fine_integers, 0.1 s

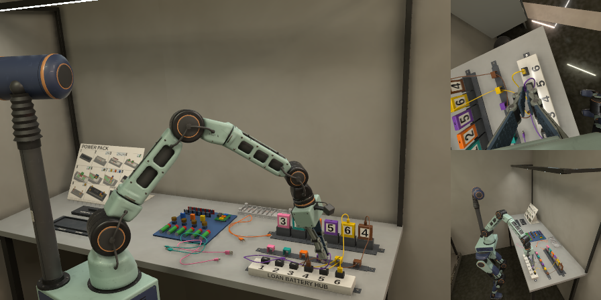R 536 -383 959, 24 -19 -95, -96 -17 -21, 6. Base. Camera -613 -987 1644, 74 63 -26, 64 -77 -6
53554,-38250,95891,-23456,20137,-4844,601,0,0,0

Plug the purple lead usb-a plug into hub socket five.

53554,-38248,95893,-23456,20137,-4845,0,0,-12,-1
